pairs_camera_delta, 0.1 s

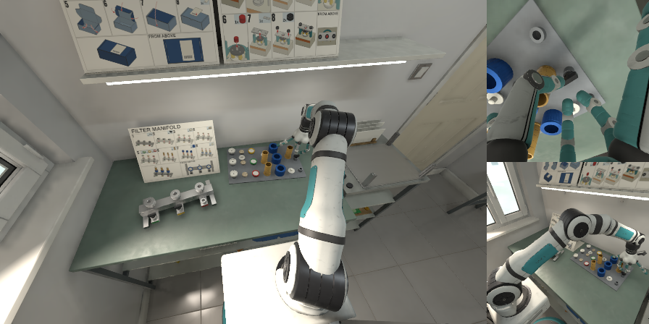R 319 -72 1024, 0 66 76, 11 75 -65, 27, tips 0 -21 146, 113 -36 129, 12 17 147, -13 17 147, -112 -36 130. Base. Camera 817, 0 -66 -75

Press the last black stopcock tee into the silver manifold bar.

position x=+2 y=+22 z=+21 rotation rx=-0.1 ry=+0.2 rz=+0.3 grip=-1 thumb thumb_x=+0 thumb_y=+1 thumb_z=+0 index index_x=+0 index_y=+0 index_z=+0 middle middle_x=+0 middle_y=+0 middle_z=+0 ring ring_x=+1 ring_y=-1 ring_z=+0 little little_x=-2 little_y=-1 little_z=-2
